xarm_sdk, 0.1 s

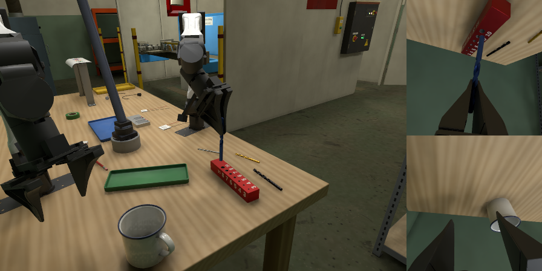R 350 -310 945, 36 8 -93, -23 97 0, 75. L 379 90 962, 77 -1 -64, 3 100 1, 9. Camera 789 -381 1230, -65 64 -41, 71 70 -3
right.set_servo_cartesian([349.7, -309.6, 944.6, -179.8, 22.0, -166.7])
right.set_gripper_position(850)
left.set_servo_cartesian([379.3, 90.4, 962.2, 179.2, 50.3, 177.9])
left.set_gripper_position(102)

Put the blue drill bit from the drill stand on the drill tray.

left.set_servo_cartesian([370.8, 83.5, 961.5, 183.7, 46.9, 181.7])
left.set_gripper_position(0)
